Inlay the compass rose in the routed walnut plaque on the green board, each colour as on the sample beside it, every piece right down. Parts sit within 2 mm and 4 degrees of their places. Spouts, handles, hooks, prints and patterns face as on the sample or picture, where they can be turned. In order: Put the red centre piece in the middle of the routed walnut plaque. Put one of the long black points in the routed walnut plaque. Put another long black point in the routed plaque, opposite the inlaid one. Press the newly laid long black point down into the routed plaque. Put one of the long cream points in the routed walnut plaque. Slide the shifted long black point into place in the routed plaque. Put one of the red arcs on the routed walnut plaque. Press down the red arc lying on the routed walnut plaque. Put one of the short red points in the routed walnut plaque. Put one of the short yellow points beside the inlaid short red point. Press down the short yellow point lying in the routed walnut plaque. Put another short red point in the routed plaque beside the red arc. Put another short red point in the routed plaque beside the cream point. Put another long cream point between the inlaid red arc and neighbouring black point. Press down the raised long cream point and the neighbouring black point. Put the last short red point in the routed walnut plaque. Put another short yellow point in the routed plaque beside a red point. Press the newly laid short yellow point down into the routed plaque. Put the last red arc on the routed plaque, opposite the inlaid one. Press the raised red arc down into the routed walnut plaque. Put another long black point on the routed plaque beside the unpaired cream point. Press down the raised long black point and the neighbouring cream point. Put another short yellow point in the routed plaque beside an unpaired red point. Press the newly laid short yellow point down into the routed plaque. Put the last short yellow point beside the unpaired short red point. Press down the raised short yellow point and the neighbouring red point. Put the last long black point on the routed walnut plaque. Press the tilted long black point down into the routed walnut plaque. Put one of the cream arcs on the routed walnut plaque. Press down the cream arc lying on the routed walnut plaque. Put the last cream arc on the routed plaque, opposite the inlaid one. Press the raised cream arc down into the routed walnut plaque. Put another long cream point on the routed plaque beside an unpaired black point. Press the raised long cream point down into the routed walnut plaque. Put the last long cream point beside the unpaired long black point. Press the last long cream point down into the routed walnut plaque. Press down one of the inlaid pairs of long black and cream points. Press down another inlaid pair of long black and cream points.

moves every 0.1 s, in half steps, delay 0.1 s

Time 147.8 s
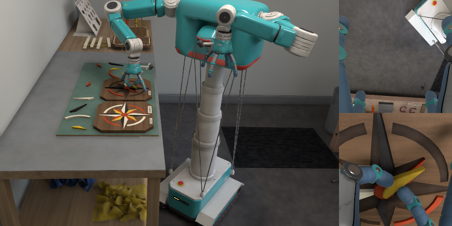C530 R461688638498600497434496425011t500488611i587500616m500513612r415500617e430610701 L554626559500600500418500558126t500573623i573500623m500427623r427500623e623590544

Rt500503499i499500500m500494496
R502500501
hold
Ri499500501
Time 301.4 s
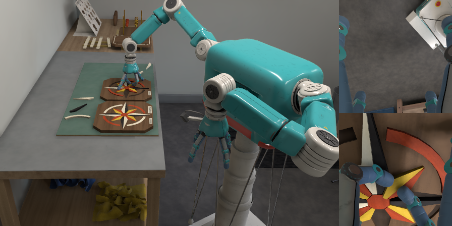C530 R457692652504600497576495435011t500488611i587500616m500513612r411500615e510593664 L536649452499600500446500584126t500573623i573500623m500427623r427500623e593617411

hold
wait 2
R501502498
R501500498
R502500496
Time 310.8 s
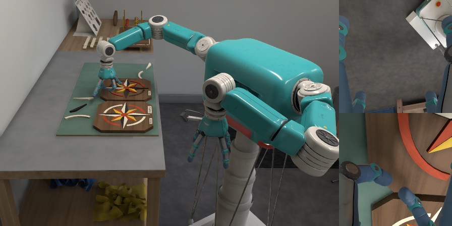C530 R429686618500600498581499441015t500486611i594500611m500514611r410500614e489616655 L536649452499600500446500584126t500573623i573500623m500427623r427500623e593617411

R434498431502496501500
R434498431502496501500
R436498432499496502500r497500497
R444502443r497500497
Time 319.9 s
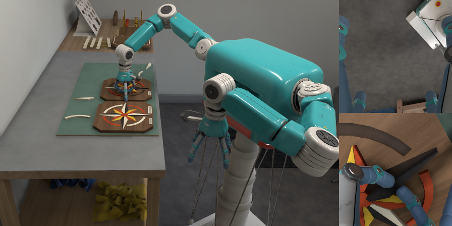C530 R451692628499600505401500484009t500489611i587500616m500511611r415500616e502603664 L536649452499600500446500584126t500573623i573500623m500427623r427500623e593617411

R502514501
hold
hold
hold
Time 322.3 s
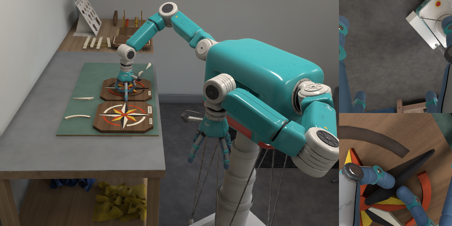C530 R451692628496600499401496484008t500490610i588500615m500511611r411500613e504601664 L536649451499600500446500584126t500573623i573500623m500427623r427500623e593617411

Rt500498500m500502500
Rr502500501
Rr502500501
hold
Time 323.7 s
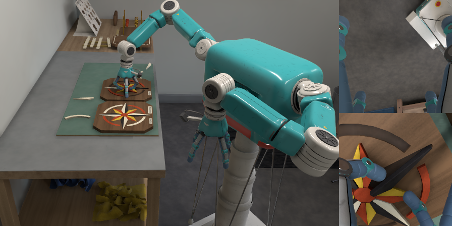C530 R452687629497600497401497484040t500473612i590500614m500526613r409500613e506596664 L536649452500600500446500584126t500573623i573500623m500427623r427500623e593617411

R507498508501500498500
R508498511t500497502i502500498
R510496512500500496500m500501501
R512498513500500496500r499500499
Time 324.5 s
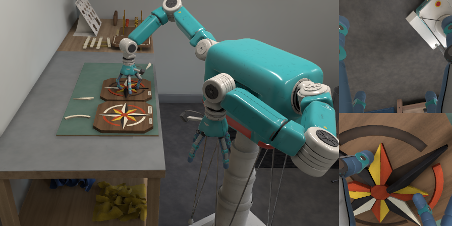C530 R456686633501600498401501484072t500458623i596500609m500543623r404500609e508593664 L536649452499600500446500584126t500573623i573500623m500427623r427500623e593617411

R509492518503500495500
R511490519501500494500
R511490519501500494500
R509490518
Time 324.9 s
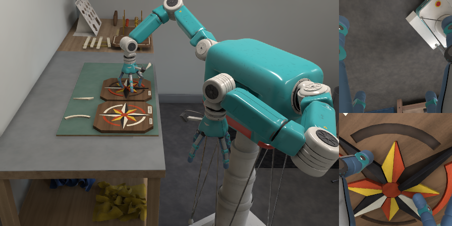C530 R458685637505600500401505484072t500457623i596500609m500543623r404500608e509591664 L536649452500600500446500584126t500573623i573500623m500427623r427500623e593617411

R510490516502500496500
R509490513502500496500
R509490513502500496500
R507490513502500496500
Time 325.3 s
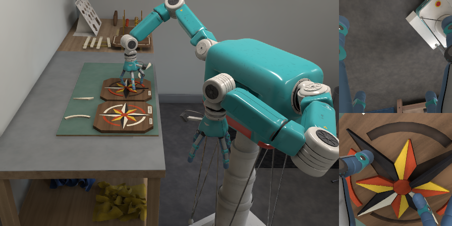C530 R460683640508600501402508484072t500457623i596500609m500543623r404500608e511589664 L536649452499600500446500584126t500573623i573500623m500427623r427500623e593617411

R506494510
R504502506501500498500
R502514505
R501522503
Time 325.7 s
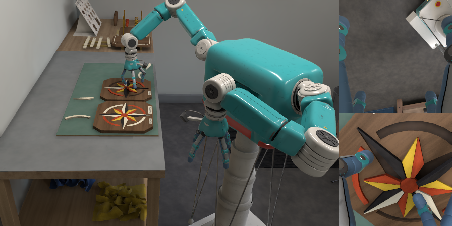C530 R461683642510600502402510484072t500457623i596500609m500543623r404500608e511589664 L536649452499600500446500584126t500573623i573500623m500427623r427500623e593617411

R501520503
R500512500
R502504496
R501500494
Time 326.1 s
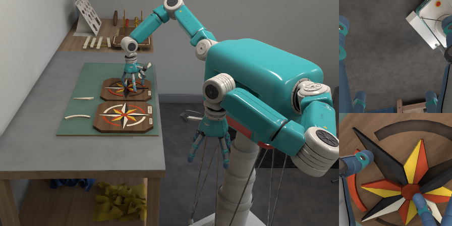C530 R461687643510599502402510484072t500457623i596500609m500543623r404500608e510591664 L536649452499600500446500584126t500573623i573500623m500427623r427500623e593617411

R501498494
R501496494
hold
R502496501
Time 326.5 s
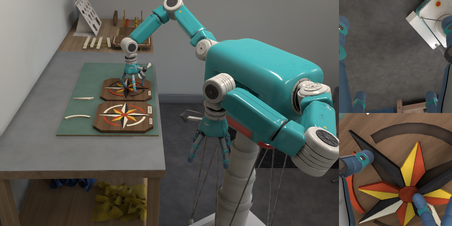C530 R461687641510599502402510484072t500457623i596500609m500543623r404500608e509592664 L536649452499600500446500584126t500573623i573500623m500427623r427500623e593617411

hold
R501490503
R501482503
R496484494
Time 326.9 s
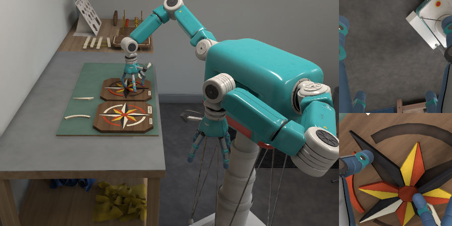C530 R461687642510599502402510484072t500457623i596500609m500543623r404500608e510591664 L536649452499600500446500584126t500573623i573500623m500427623r427500623e593617411

R487494480500500504500
R474500467498500508500
R465502453496500512500
R465502453498500513500
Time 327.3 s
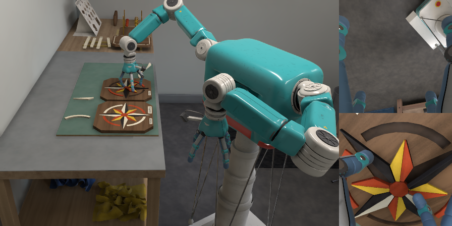C530 R458685637507600501402507484072t500457623i596500609m500543623r404500608e509592664 L536649452499600500446500584126t500573623i573500623m500427623r427500623e593617411

R470500461499500511500
R481500475499500506500
R494500490
hold
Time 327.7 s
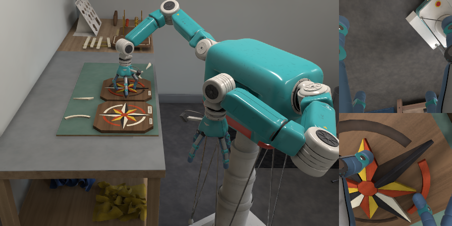C530 R451686629500600500401500484072t500457623i596500609m500543623r404500608e505598664 L536649452499600500446500584126t500573623i573500623m500427623r427500623e593617411

hold
R499496520513500502500t500506494m500492492
R496494540525500504500t500510491m500488488
R496486547531500504500t500511489m500489489
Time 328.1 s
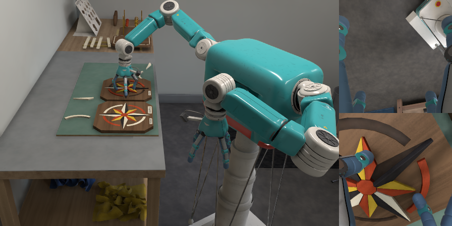C530 R451686630499600504401500484069t500459622i596500609m500541622r404500608e505598664 L536649452499600500446500584126t500573623i573500623m500427623r427500623e593617411

R496478547533500505500t500510493m500490494
R496472545535500506500t500507496m500489498
R496470540535500506500m500490499
R496472534534500504500t500503499m500494499
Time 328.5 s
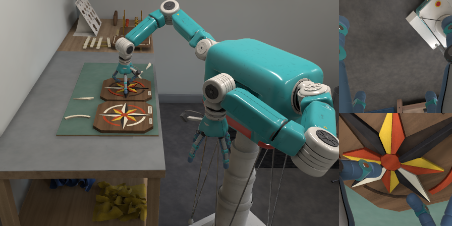C530 R449682641495596528401499484042t500472612i596500609m500527612r404500608e505598664 L536649452499600500446500584126t500573623i573500623m500427623r427500623e593617411

R496474530534500504500t500505500m500496500
R497474523535500506500t500506500m500498500
R498476517535500506500t500504499m500497498r500500501
R500486509531500504500t500508496i497500503m500489493r503500503
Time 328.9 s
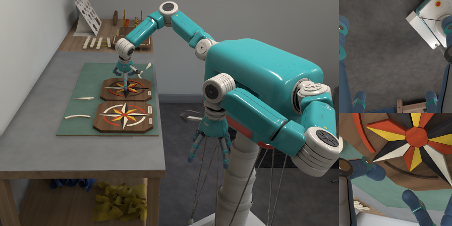C530 R448676648491585552401499484030t500477611i596500609m500520611r404500608e503600663 L536649452499600500446500584126t500573623i573500623m500427623r427500623e593617411

R500494504525500504500t500500499i501500500m500498499r500500501
R501502503514500503500t500504498i497500502m500493497r502500502
R502508501t500498503i501500499m500505504r498500498
R504512502t500499502i502500498m500505503
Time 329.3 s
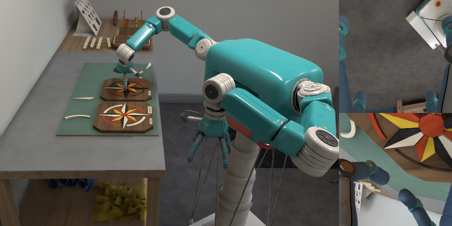C530 R448674650489574567401499484020t500481609i595500610m500515608r405500610e500606663 L536649452500600500446500584126t500573623i573500623m500427623r427500623e593617411

R501514503503500499500i503500497r499500499e493504496
R501512503i504500496e493504496
R501510503r498500498
Ri505500495
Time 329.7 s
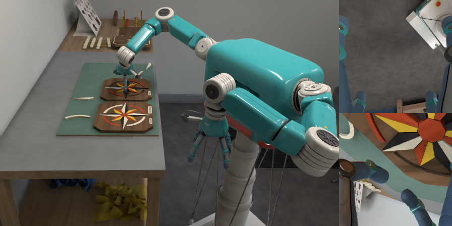C530 R448676650489573567401499484025t500480611i593500611m500519611r405500610e499606662 L536649452499600500446500584126t500573623i573500623m500427623r427500623e593617411

R501510503i506500495
Ri506500494
hold
Ri503500496
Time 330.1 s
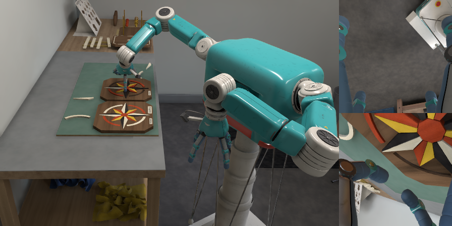C530 R448676650489574566401499484026t500480611i594500611m500520611r405500610e499606662 L536649452499600500446500584126t500573623i573500623m500427623r427500623e593617411

Ri504500496
Ri505500496
Ri507500494
Ri506500495
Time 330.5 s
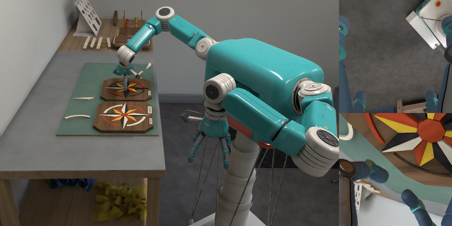C530 R448676650489574566401499484026t500480611i594500610m500520611r405500610e499606662 L536649452499600500446500584126t500573623i573500623m500427623r427500623e593617411

Ri505500495
hold
Ri507500493
Ri507500493
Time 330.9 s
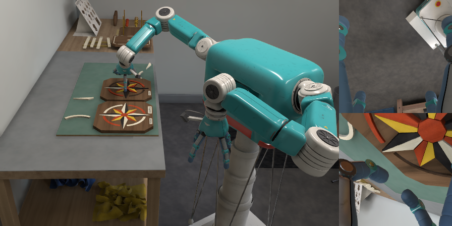C530 R448676650489574566401499484026t500480611i594500610m500520611r405500610e499606662 L536649452499600500446500584126t500573623i573500623m500427623r427500623e593617411

hold
Ri506500494
Ri506500494
Ri506500493
R500508500
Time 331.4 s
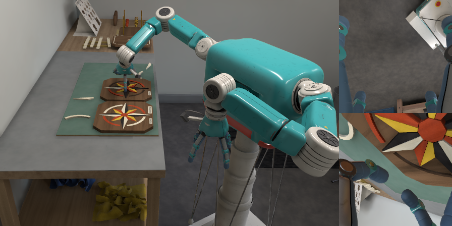C530 R448676650489574566401499484026t500480611i595500610m500520611r405500610e499606662 L536649452499600500446500584126t500573623i573500623m500427623r427500623e593617411

R501502498i507500493
R502496496500500500500i509500491
R501492498487502498500
R503490504473502496500t500504500i501500500m500496500r499500499
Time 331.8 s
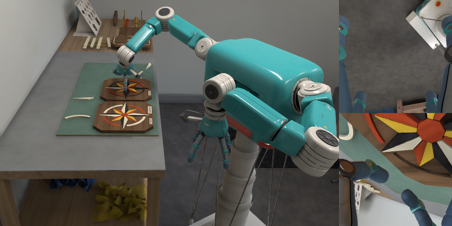C530 R448676650489575566401499484026t500480611i599500606m500520611r405500609e499606662 L536649452500600500446500584126t500573623i573500623m500427623r427500623e593617411

R504488513466502496500t500505500i495500506m500495500
R508488524464502496500t500505500i495500505
R515500541462504495500t500501499m500497499
R523514561462506495500t500507495i496500503m500489493r501500500
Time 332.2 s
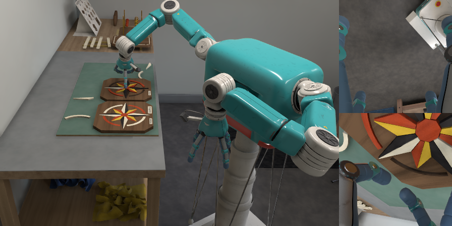C530 R449675652493588547401500486018t500484611i598500607m500516611r405500610e506595664 L536649452499600500446500584126t500573623i573500623m500427623r427500623e593617411

R530520582463508497500t500502499i500500499m500496498r499500499
R535522596465508498500t500507496i499500501m500490493r501500500
R537524601465508498500t500499502i503500497m500501502r497500497
R536526598465508498500t500498503m500505504
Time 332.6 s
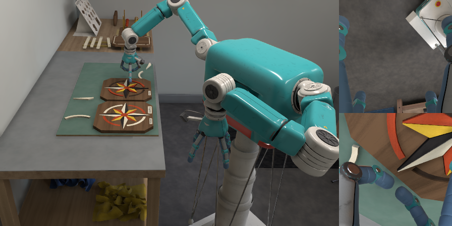C530 R455680668498598521400500491007t500489609i593500612m500509607r407500612e515586664 L536649452499600500446500584126t500573623i573500623m500427623r427500623e593617411

R531530589467508499500r494500495
R528534574469506500500
R521532555480504499500m500502501r497500497
R514526538i505500495r498500498
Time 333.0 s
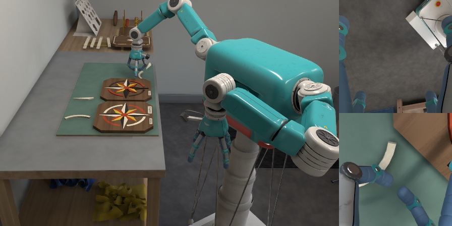C530 R462687688500600495400499497013t500487611i592500612m500513611r405500610e515590666 L536649452499600500446500584126t500573623i573500623m500427623r427500623e593617411

R510522521500502500500
R506516510r498500498
R504508504i503500497r497500497
Ri503500497
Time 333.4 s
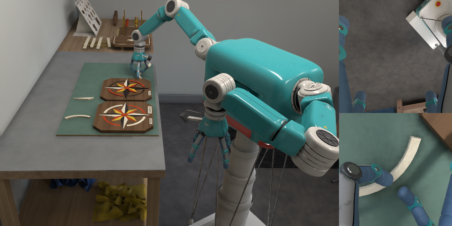C530 R464692693500600493400499499013t500487611i593500611m500514611r406500610e512594667 L536649452499600500446500584126t500573623i573500623m500427623r427500623e593617411

hold
R500498500r498500498
R500500500
R502506501500502500500
R502514501
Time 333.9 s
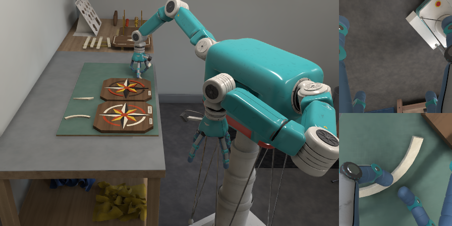C530 R464693693499600493400499499013t500487611i593500612m500514611r406500611e512594667 L536649452499600500446500584126t500573623i573500623m500427623r427500623e593617411

R502514501
R502512501
Ri502500498r498500498
R500502500i502500498
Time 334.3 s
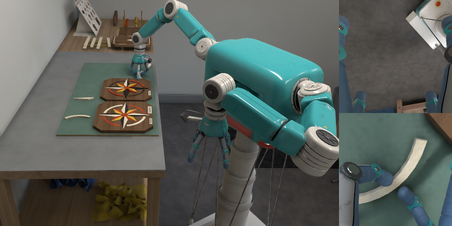C530 R464696694499600493400499500013t500487611i594500611m500514611r406500611e511596667 L536649452499600500446500584126t500573623i573500623m500427623r427500623e593617411

R500502500i502500498
Rt500505500i503500497m500496500r497500497
Ri502500498m500495500
Rt500505500
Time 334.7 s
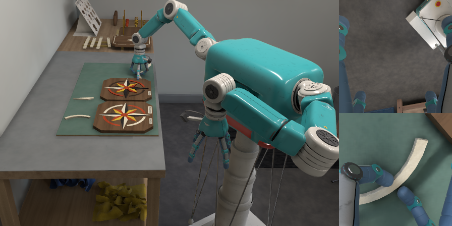C530 R464696694499600492400499500010t500489612i595500610m500512611r406500611e511596667 L536649452499600500446500584126t500573623i573500623m500427623r427500623e593617411

Rt500505500m500495500
Rt500502498m500497498r498500498
Rt500503497i499500501m500496497r499500500
Ri498500502r501500501
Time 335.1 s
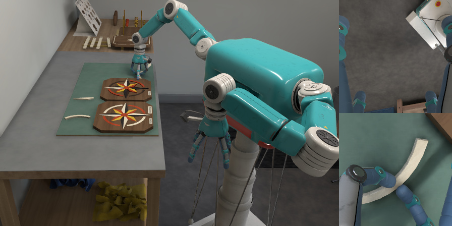C530 R464696694499600493400499500006t500491612i594500610m500511612r407500611e511596667 L536649452499600500446500584126t500573623i573500623m500427623r427500623e593617411

Ri497500503r502500502
Ri496500503
hold
hold
R500490500i495500504r503500503
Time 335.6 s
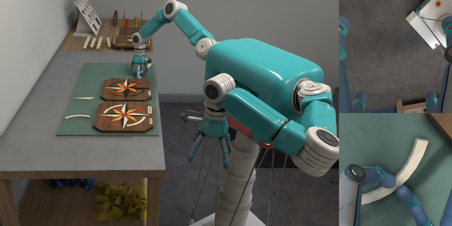C530 R464696694499600492400499500006t500491612i594500610m500511612r407500611e511596667 L536649452499600500446500584126t500573623i573500623m500427623r427500623e593617411

R500478500
R501468498500498500500i495500504
R502464492500492500500i495500503
R500466487500486500500
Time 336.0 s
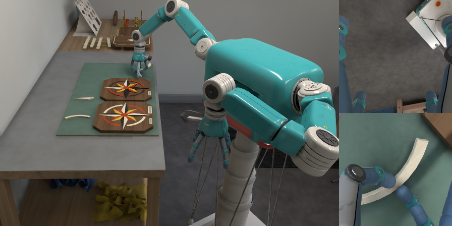C530 R464691693500600492400500498006t500491612i589500614m500511612r411500615e512594667 L536649452499600500446500584126t500573623i573500623m500427623r427500623e593617411

R501470480500478500500
R503482472500470500500i498500501
R504492466500466500500
R502498465502464501500
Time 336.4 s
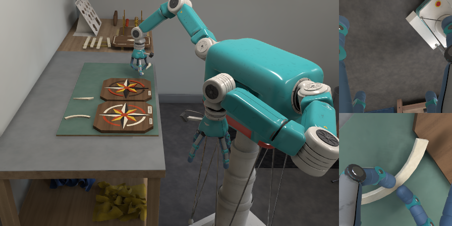C530 R464686688501600493402500479006t500491612i586500616m500511612r411500615e516590667 L536649452499600500446500584126t500573623i573500623m500427623r427500623e593617411

R502498465502462501500
R504498466500462500500
R504498466500464500500
R502498465500464500500
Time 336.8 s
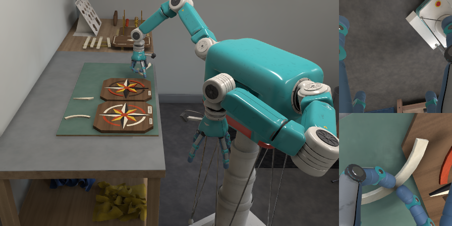C530 R465686680503600495412500452006t500491612i585500616m500511612r411500615e517588666 L536649452499600500446500584126t500573623i573500623m500427623r427500623e593617411

R502498465500464500500
R504498466500464500500
R504498466502464501500
R504498466502464501500
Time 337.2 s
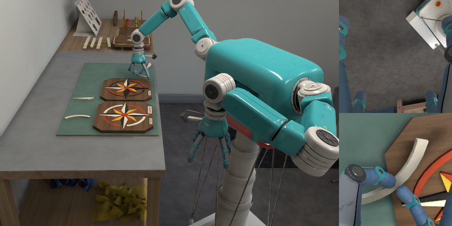C530 R465686673504600496429500430006t500491612i585500616m500511612r411500615e518587666 L536649452499600500446500584126t500573623i573500623m500427623r427500623e593617411

R504496466499464502500
R502496465499464502500
R502498465500462500500
R504498466500462500500
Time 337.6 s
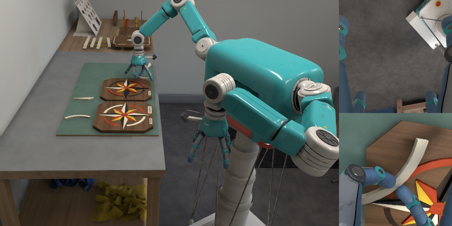C530 R466686665503600498451500413006t500491612i585500616m500511612r411500615e519585666 L536649452499600500446500584126t500573623i573500623m500427623r427500623e593617411

R504498464499464502500
R502498465499464502500
R504498466500464500500
R504498466500464500500
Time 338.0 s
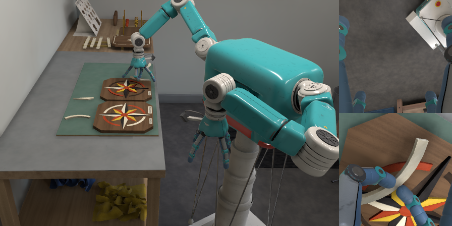C530 R466686657503600499478500402006t500491612i585500616m500511612r411500615e519585666 L536649452499600500446500584126t500573623i573500623m500427623r427500623e593617411

R502498465499464502500
R504498466499464502500
R504498466501464503500
R504498466501464503500
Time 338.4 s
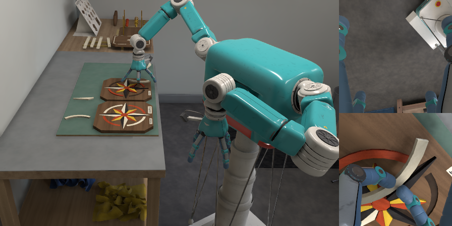C530 R467686649503600500506500400006t500491612i585500616m500511612r411500615e518586666 L536649452499600500446500584126t500573623i573500623m500427623r427500623e593617411

R504498466500464500500
R504498466500462500500
R504498466499462502500
R503498463497464501500
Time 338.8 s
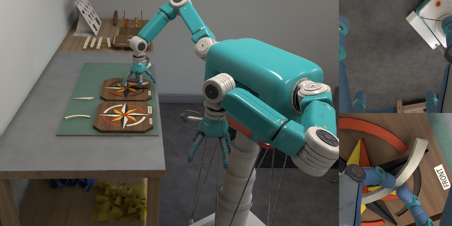C530 R468686642502600501534500406006t500491612i585500616m500511612r411500615e517587666 L536649452499600500446500584126t500573623i573500623m500427623r427500623e593617411

R502496465497464501500
R504498466499464502500
R503498468499464502500
R504498470500468500500
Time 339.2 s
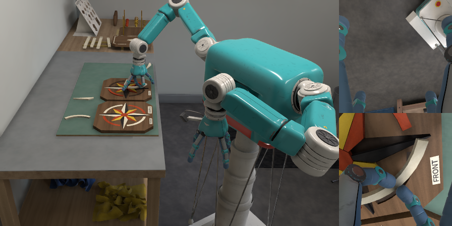C530 R468686634501600500559500419006t500491612i585500616m500511612r411500615e515588666 L536649452499600500446500584126t500573623i573500623m500427623r427500623e593617411

R504498475500474500500
R503500481499478502500
R502504487499486502500
R502510492500492500500
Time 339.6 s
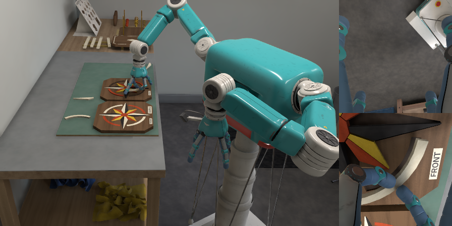C530 R468687629500600500574500432006t500491612i585500616m500511612r411500615e514590666 L536649452499600500446500584126t500573623i573500623m500427623r427500623e593617411

R502514496
R502508501500498500500
hold
hold
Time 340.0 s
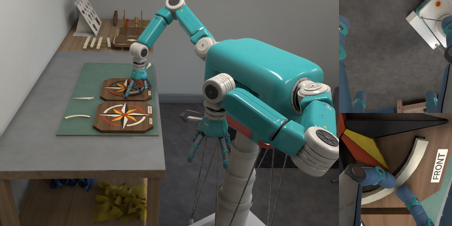C530 R469689628500600500576500435006t500491612i585500616m500511612r411500615e512591665 L536649452500600500446500584126t500573623i573500623m500427623r427500623e593617411

hold
R500498500
hold
hold
R500498500
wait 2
R502502501498500499500
R503508499496502498500
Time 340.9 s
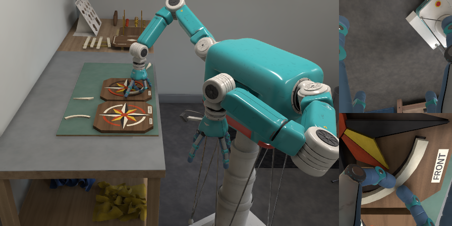C530 R468689628500600500576500435006t500491612i585500616m500511612r411500615e512591665 L536649452499600500446500584126t500573623i573500623m500427623r427500623e593617411

R503510499
R503506499
R502502501
R502502501
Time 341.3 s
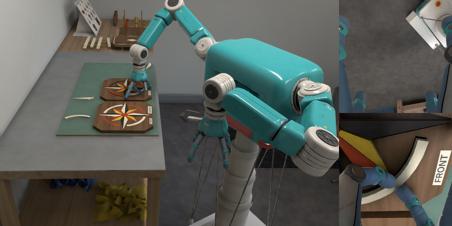C530 R469691628501600499575498434006t500491612i585500616m500511612r411500615e511592665 L536649452499600500446500584126t500573623i573500623m500427623r427500623e593617411

R499500502
R498498504
hold
R499498502
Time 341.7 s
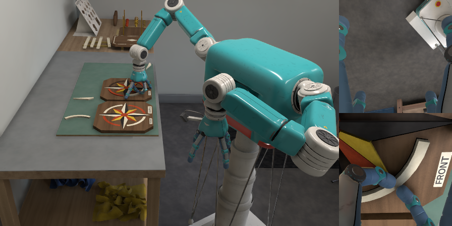C530 R469692628501600499575498434006t500491612i585500616m500511612r411500615e511593665 L536649452499600500446500584126t500573623i573500623m500427623r427500623e593617411

R500500500
R500502500t500502498m500495496
hold
hold
